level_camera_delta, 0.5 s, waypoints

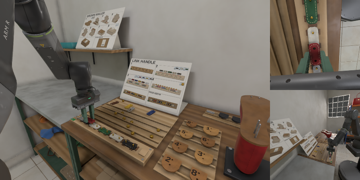R -219 332 527, 0 100 0, -58 0 -81, 25. Base. Camera 381, 0 35 94, 100 1 0

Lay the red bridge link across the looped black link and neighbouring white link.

R501514500500500500492 B500500500
